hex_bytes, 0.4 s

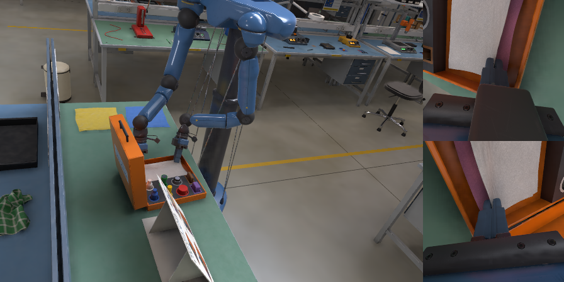R -158 1139 1346, 13 90 -42, 41 -44 -80, 3. L 20 1140 1437, -9 85 -51, -41 44 80, 2. Base. Camera 1978, 11 56 82, 98 -18 0

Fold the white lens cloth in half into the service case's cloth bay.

7FF8007F9800800800D058027FD7FC800800800CDC800800800
